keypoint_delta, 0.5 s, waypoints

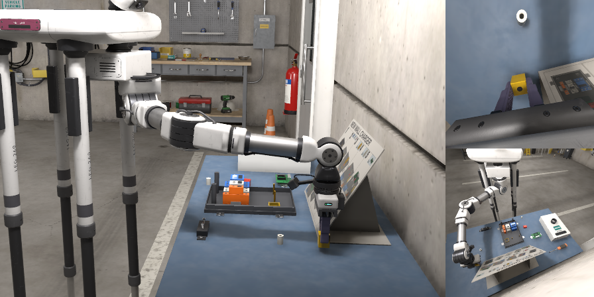R 269 542 1250, 1 100 0, 9 0 100, 27. Base. Camera 584, 0 24 97, 100 -1 0

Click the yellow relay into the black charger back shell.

R478435560514500513488500490 B500500500
